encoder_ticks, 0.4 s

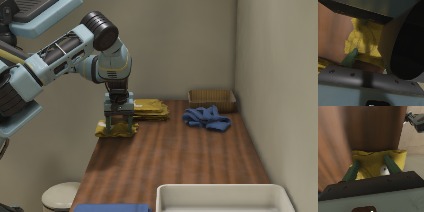R joints 155 2 -145 96 -45 38 167, 514 -49 21, 3 10 -100, -93 36 1, 71. L joints 115 15 -87 79 86 -87 -47, 553 27 21, -4 -7 -100, -93 37 1, 74. Torso joints 327. Base. Camera -179 -1610 649, 46 83 -30, 87 -49 -2
3812,2072,401,3144,1538,2475,3950,71,3352,2213,1053,2952,3031,1063,1513,74,327,0,0,2048

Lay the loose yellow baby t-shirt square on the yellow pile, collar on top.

3810,2066,399,3147,1538,2477,3955,76,3348,2219,1052,2960,3028,1066,1515,78,327,0,0,2048
